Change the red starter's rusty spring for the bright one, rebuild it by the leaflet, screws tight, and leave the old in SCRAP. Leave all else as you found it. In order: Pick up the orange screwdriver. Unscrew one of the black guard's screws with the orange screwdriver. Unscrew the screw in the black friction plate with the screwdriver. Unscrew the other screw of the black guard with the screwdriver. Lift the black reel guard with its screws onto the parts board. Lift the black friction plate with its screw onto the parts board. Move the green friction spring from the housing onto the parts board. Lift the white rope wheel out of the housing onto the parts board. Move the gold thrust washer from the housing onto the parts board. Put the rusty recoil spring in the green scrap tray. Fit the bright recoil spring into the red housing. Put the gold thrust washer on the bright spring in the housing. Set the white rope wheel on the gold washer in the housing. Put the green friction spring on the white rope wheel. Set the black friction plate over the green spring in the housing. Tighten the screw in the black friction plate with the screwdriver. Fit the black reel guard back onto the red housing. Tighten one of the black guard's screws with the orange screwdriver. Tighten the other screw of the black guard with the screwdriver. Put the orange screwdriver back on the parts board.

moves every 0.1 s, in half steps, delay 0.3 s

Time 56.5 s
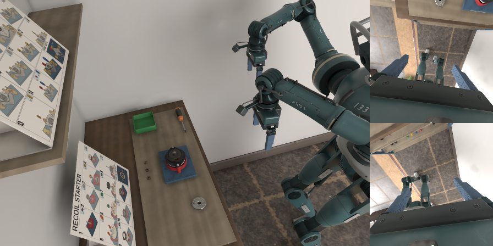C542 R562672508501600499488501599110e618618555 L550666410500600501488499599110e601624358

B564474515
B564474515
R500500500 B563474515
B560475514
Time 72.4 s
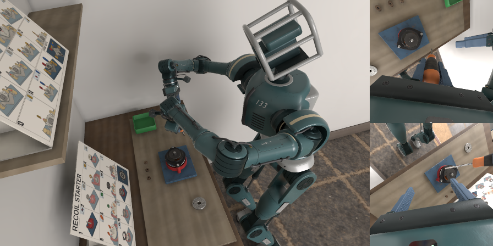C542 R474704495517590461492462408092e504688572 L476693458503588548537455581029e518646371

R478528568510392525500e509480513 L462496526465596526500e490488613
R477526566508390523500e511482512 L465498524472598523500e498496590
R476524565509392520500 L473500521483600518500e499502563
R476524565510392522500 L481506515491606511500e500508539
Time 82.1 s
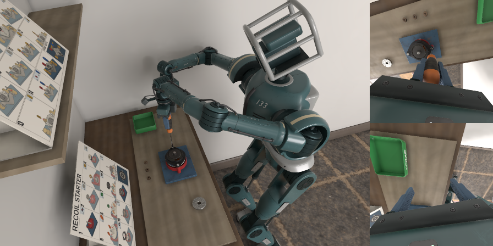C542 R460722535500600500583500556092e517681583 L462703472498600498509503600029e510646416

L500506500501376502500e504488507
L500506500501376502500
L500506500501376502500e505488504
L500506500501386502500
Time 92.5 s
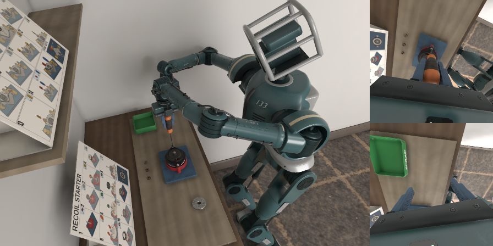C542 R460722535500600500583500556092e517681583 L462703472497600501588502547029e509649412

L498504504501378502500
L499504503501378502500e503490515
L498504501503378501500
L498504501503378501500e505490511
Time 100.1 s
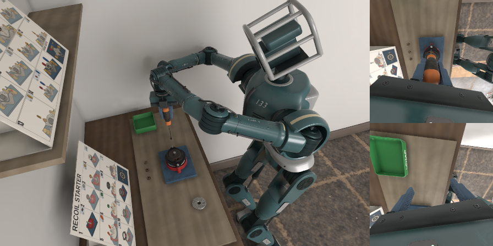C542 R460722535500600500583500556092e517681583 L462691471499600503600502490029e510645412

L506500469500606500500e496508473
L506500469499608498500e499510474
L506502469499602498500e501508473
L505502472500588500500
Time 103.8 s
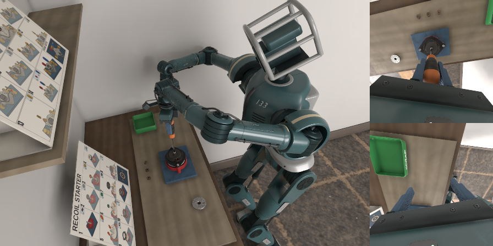C542 R460722535500600500583500556092e517681583 L466698458497600499505501600029e512642398

L500504500498388501500
L500504500498388501500e506484515
L499504498498386501500
L499504498500386500500e506484515
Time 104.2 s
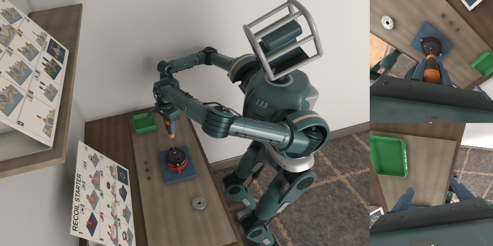C542 R460722535500600500583500556092e517681583 L465698458499600498431501572029e513638401

L499506498498396501500
L500506500497434499500
L500506500497474499500
hold
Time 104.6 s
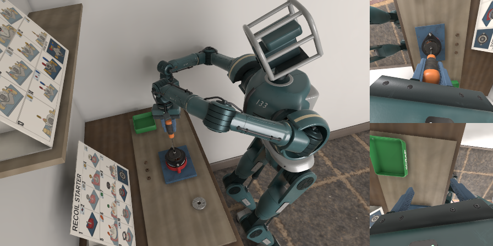C542 R460722535500600500583500556092e517681583 L465698458501600498400501499029e514635403

L499506498500500500500
hold
L500504500
L500496500
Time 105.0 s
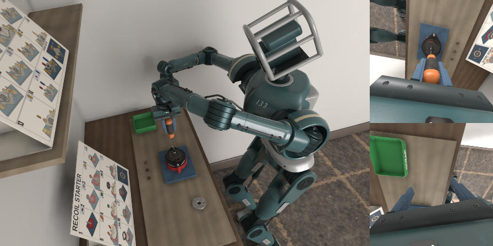C542 R460722535500600500583500556092e517681583 L465698458502600498402501478029e514634404

L500488500500510500500
L500486500500550500500e500498500
L500492500500594500500e496504498
L501498502499616498500
L500498500500620500500
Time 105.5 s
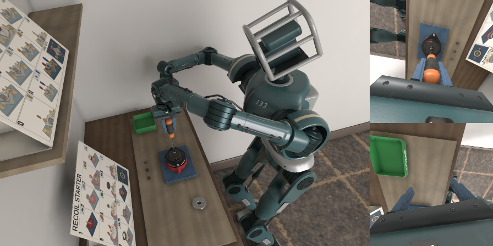C542 R460722535500600500583500556092e517681583 L465697458502600498402502480029e515634404

L500498500500622500500e494516485
L502500499500620500500
L501500502499620498500e494516487
L500500500501622497500
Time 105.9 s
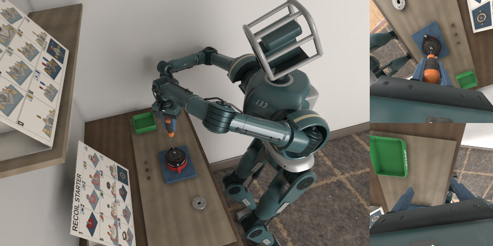C542 R460722535500600500583500556092e517681583 L465696458500600497410501544029e513636402

L501500502499622498500e497514488
L502500499500622500500
L500498500500620500500
L499500498501622497500e497516488
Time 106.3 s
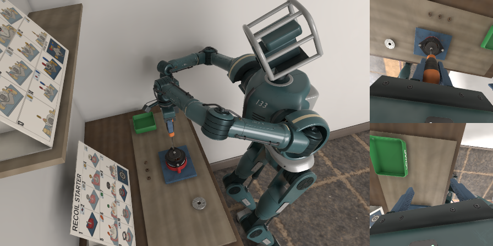C542 R460722535500600500583500556092e517681583 L465696458497600498488501599029e512640399

L500500500499622498500
L502500499500622500500
L502500499500622500500e496518493
L499500498500622500500
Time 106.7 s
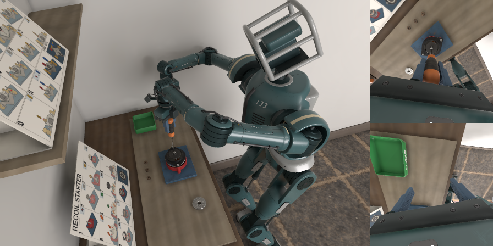C542 R460722535500600500583500556092e517681583 L466696458497600501560501580029e511644397

L498498501500624500500e497514499
L500500500500620500500
L500498500500620500500
L500500500500622500500e496510508
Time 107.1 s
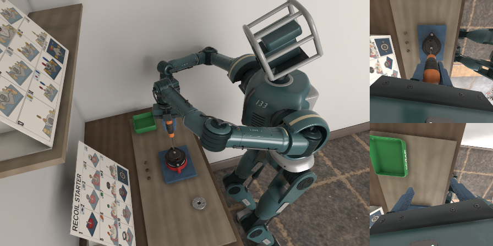C542 R460722535500600500583500556092e517681583 L466696457499600503600501492029e510647395

L500500500500624500500
L500500500500614500500
L500506500500574500500
L500512500500528500500
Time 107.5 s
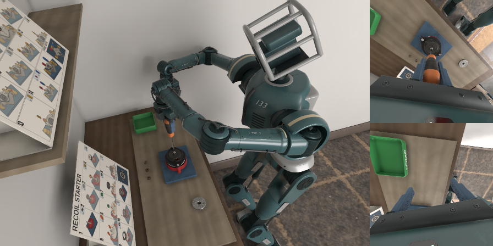C542 R460722535500600500583500556092e517681583 L466696458501600503566502425029e509650396

L500512500
L500510500500492500500e498498501
L500506500500450500500e502492496
L500504500500406500500
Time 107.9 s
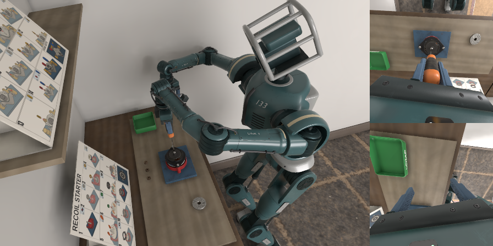C542 R460722535500600500583500556092e517681583 L466697458503600502506502400029e508653397

L500504500500382500500
L500504500500376500500e504486492
L500504500500378500500
L500504500500376500500
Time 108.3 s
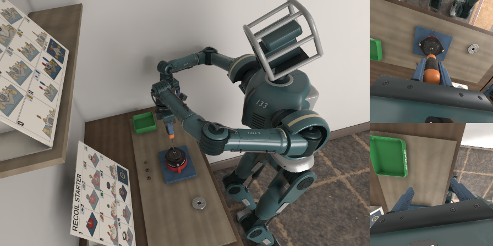C542 R460722535500600500583500556092e517681583 L466698457502600503538502408029e509652396

L500504500500376500500e504484499
L500504500500374500500
L499504503500378500500
L499504503498378501500e504482507
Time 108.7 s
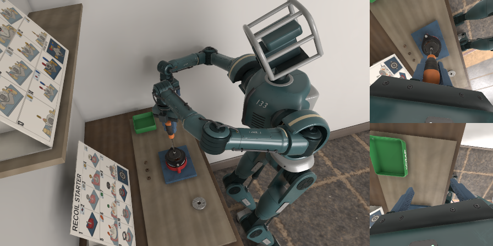C542 R460722535500600500583500556092e517681583 L466698458500600503596501470029e509650395

L498504501498378501500
L500504500501376502500e504480509
L500504500501378502500
L498504501501376502500e505482511
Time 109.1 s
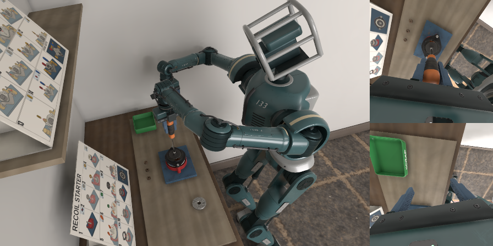C542 R460722535500600500583500556092e517681583 L466698458498600502589501546029e510646396

L498504501500376500500
L498504501500376500500e504482517
L498504501498378501500
L500504500498378501500
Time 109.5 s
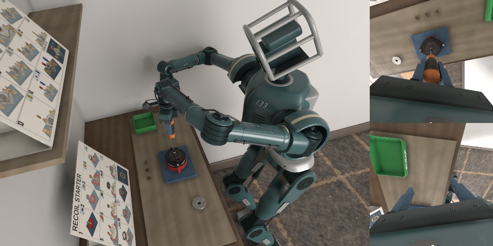C542 R460722535500600500583500556092e517681583 L466698458497600499509501600029e511642398

L500504500499378503500e507482514
L499506498501378502500
L499506498500376500500
L498506501500386500500e506486513
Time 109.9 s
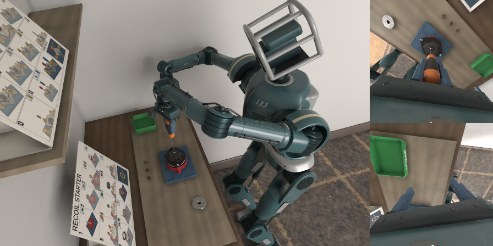C542 R460722535500600500583500556092e517681583 L465698458499600497428502570029e512639401

L498506501498426501500
L500506500498472501500
L500506500500494500500
hold
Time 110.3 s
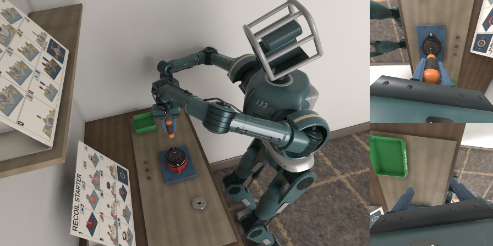C542 R460722535500600500583500556092e517681583 L465697458502600498400502491029e514636403

L500504500
L500496500
L500488500500508500500
L500486500500550500500
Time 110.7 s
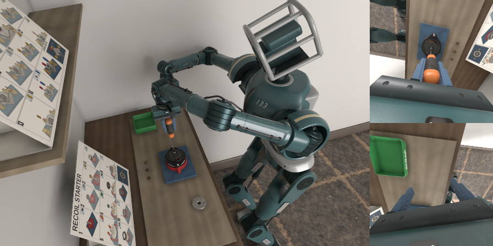C542 R460722535500600500583500556092e517681583 L465697458502600498402501478029e514635404

L500492500500594500500e496508493
L500498500500616500500e494510492
L500500500500620500500
L501500502499620498500
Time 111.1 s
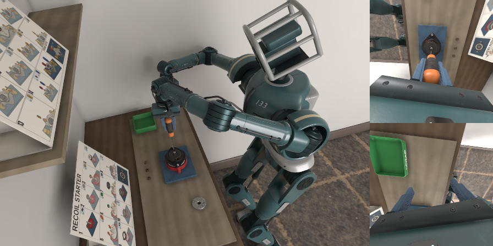C542 R460722535500600500583500556092e517681583 L465696458501600497400501502029e514635404

L503498501499622498500e494514487
L502498499501622497500
L499500498502622499500e496514483
L500502500500622500500
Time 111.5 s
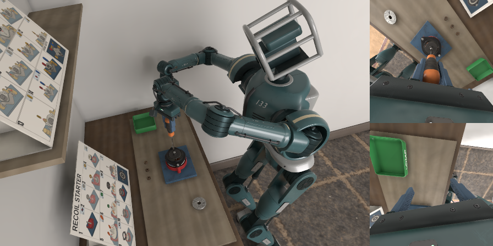C542 R460722535500600500583500556092e517681583 L465696458499600497437501578029e513638401

L501498502500622500500
L502498499499622498500e497516488
L501500497499622498500
L500500500500620500500
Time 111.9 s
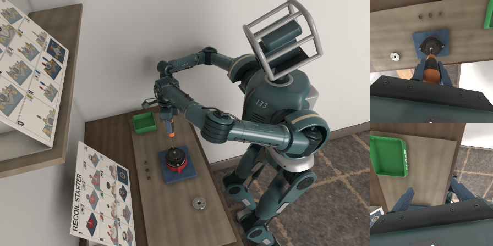C542 R460722535500600500583500556092e517681583 L466696458497600499521501598029e512641398

L500500500500622500500e496516493
L499500498500622500500
L500500500500622500500e496514498
L500500500500622500500
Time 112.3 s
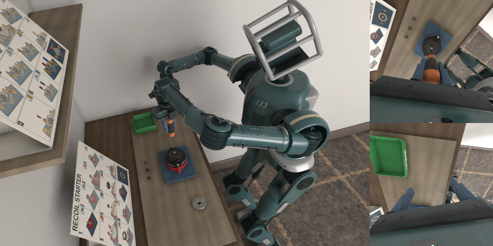C542 R460722535500600500583500556092e517681583 L466695458497600502589501546029e510645396

L500498500500624500500e494512506
L500500500499622498500
L500500500500622500500
L500500500500622500500e497508507
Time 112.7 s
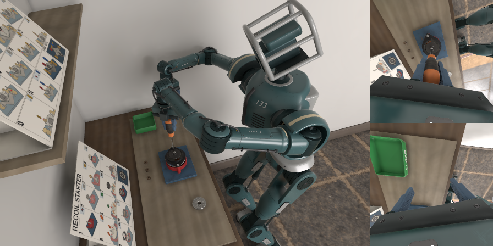C542 R460722535500600500583500556092e517681583 L466695458500600503592502460029e510649395

L500500500500614500500
L498506501500572500500
L498512501500528500500
L500512500
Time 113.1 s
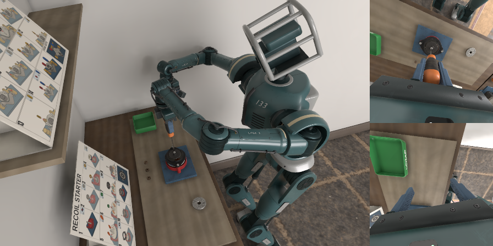C542 R460722535500600500583500556092e517681583 L466695457502600502528501404029e509651397

L502510499500492500500
L500506500500450500500
L500506500500406500500e503490493
L500504500501382502500
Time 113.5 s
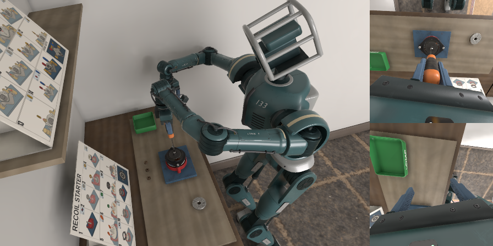C542 R460722535500600500583500556092e517681583 L465697458503600501507501400029e508653397

L500504500501378502500
L500504500500376500500e504488495
L498504501500378500500
L500504500500378500500
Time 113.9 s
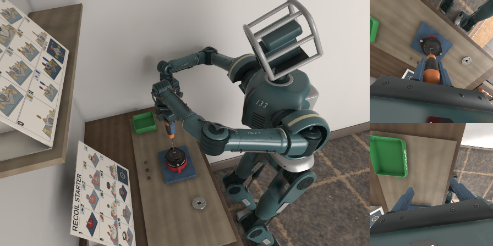C542 R460722535500600500583500556092e517681583 L466698458501600503567502425029e509652396

L500504500501378502500e503484501
L500504500501376502500
L498504501500376500500e504480507
L498504501500376500500
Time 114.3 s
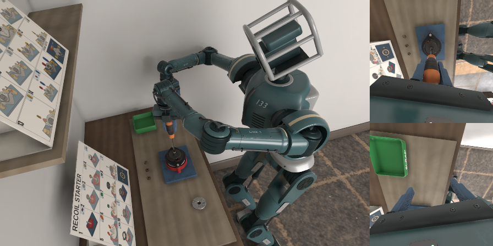C542 R460722535500600500583500556092e517681583 L466698458498600503600501504029e509649395

L498504501500378500500
L498504501501378502500e505482511
L498504501501376502500
L498504501498376501500
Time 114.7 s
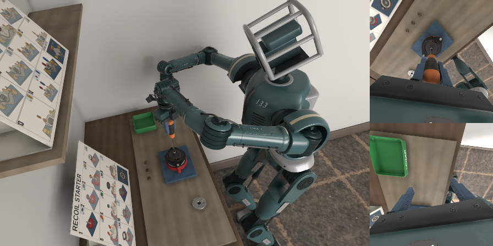C542 R460722535500600500583500556092e517681583 L466698458497600501568501573029e510645396

L498504501500374500500e504482517
L500504500501376502500
L500504500499376503500
L498506501498376501500e506486515
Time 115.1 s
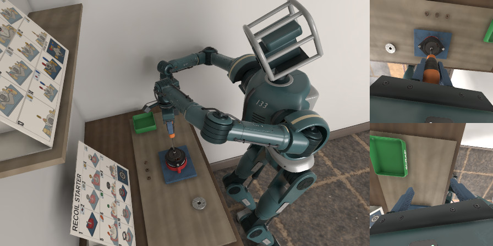C542 R460722535500600500583500556092e517681583 L466697458498600498487501599029e511642399

L498506501500374500500
L500506500500378500500e506484513
L500506500500386500500
L500506500500426500500
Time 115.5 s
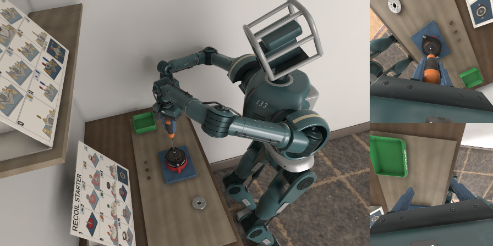C542 R460722535500600500583500556092e517681583 L465697458500600497409502542029e512639402

L500506500500470500500
hold
hold
L500496500
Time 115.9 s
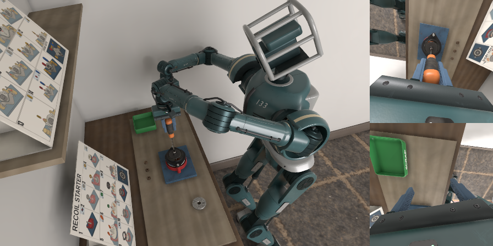C542 R460722535500600500583500556092e517681583 L465697458502600498402501479029e514636403

L500488500500508500500
L500486500500548500500
L500492500500594500500e497506495
L500498500499616498500e496510493
L500498500500620500500
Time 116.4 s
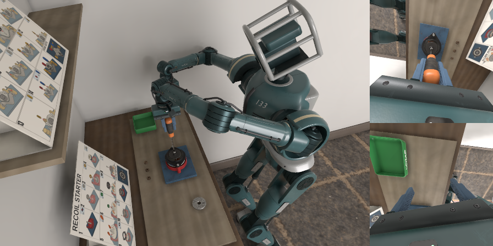C542 R460722535500600500583500556092e517681583 L465696458502600498401501485029e514636403

L501500502502620499500e494514487
L500500500499622498500
L500500500499620498500
L501500502500622500500e495516486
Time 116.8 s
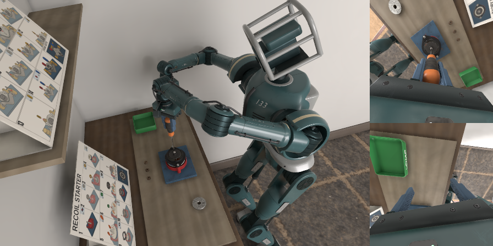C542 R460722535500600500583500556092e517681583 L465695458499600497415501553029e513638401

L502500499502622499500
L502498499500622500500e495514489
L499500498500620500500
L500500500500622500500e496514491
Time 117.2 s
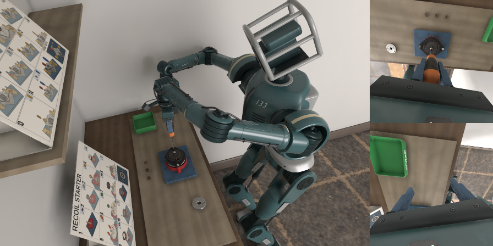C542 R460722535500600500583500556092e517681583 L465695458497600499499501600029e512641399

L500500500499622498500
L500498500499622498500
L500500500500622500500e495516496
L499500498500624500500
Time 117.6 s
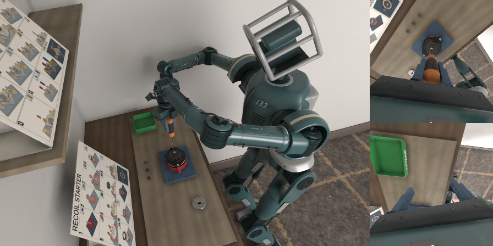C542 R460722535500600500583500556092e517681583 L465695458497600502576501565029e511645396

L501500497500622500500
L500500500500622500500e497512502
L500500500500620500500
L500498500500622500500
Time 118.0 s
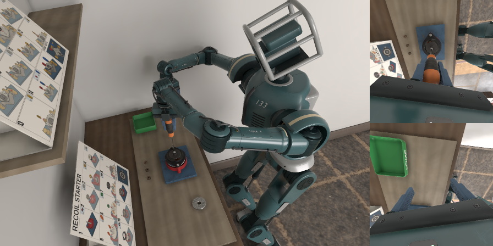C542 R460722535500600500583500556092e517681583 L465695458499600503598501481029e510648395

L500500500500622500500e497508507
L500502500500614500500
L501506502500574500500
L501512502500528500500
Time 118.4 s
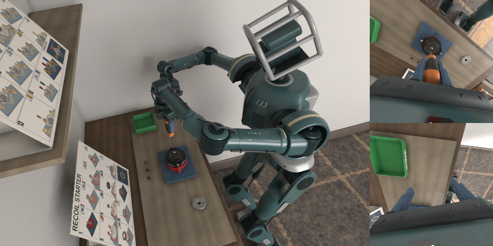C542 R460722535500600500583500556092e517681583 L465695457502600503548502412029e509652396

L500512500
L499510498500492500500
L500506500500450500500
L500506500500406500500e503492493
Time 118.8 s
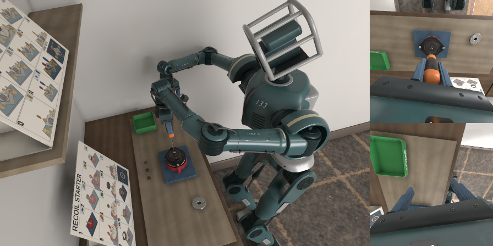C542 R460722535500600500583500556092e517681583 L466697458503600502506502400029e508653397

L500504500500382500500
L500504500501378502500
L500504500500376500500e504488492
L498504501500376500500
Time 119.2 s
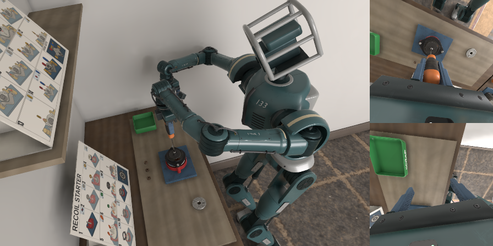C542 R460722535500600500583500556092e517681583 L466698457502600503548501412029e508653396

L498504501500376500500e504484499
L498504501500376500500
L500504500501378502500
L500504500501376502500e504482502
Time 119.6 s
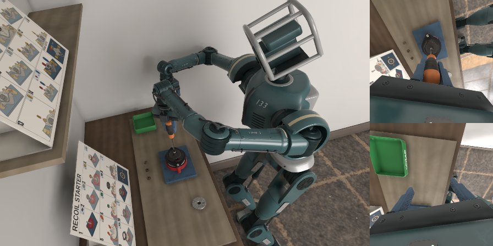C542 R460722535500600500583500556092e517681583 L466697458499600503598501482029e509650395

L498504501500376500500
L498504501500376500500
L498504501500376500500e503482512
L498504501500376500500
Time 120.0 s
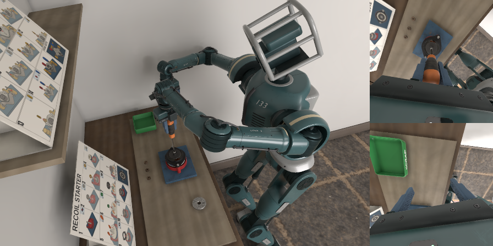C542 R460722535500600500583500556092e517681583 L466697458497600502576501565029e510647395

L498506501498376501500
L500506500498376501500e505482514
L500506500501376502500
L500506500501376502500
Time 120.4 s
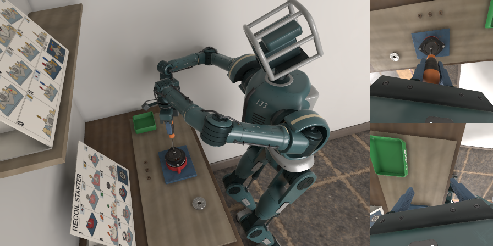C542 R460722535500600500583500556092e517681583 L465697458498600499498501600029e511644398

L498506501500376500500e506486515
L498506501500376500500
L500506500500376500500
L500506500500384500500e506486508
